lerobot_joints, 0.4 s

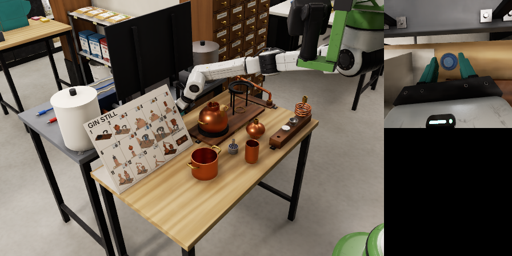R joints 32 68 -89 46 -119 48 26, 1046 -51 79, 49 -4 -87, -7 -100 0, 49. Torso joints 436. Base. Camera 278 1081 921, 43 -71 -56, -87 -50 -4
{"j1.pos": 32.4, "j2.pos": 68.4, "j3.pos": -89.4, "j4.pos": 46.0, "j5.pos": -119.3, "j6.pos": 48.1, "j7.pos": 26.1, "grip.pos": 52, "t1.pos": 435.6, "forward.pos": 0.0, "left.pos": 0.0, "turn_left.pos": 0.0}

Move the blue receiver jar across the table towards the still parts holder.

{"j1.pos": 32.3, "j2.pos": 68.3, "j3.pos": -89.3, "j4.pos": 45.9, "j5.pos": -119.3, "j6.pos": 48.0, "j7.pos": 26.1, "grip.pos": 10, "t1.pos": 435.6, "forward.pos": 0.0, "left.pos": 0.0, "turn_left.pos": 0.0}
